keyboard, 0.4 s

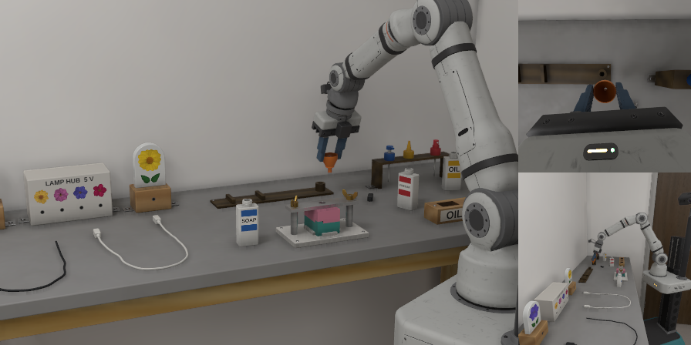R 176 504 1947, -15 94 31, 90 -1 44, 41. Base. Camera 613, 0 27 96, 100 1 0

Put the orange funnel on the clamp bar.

> a13 r35 s86 q3 x5
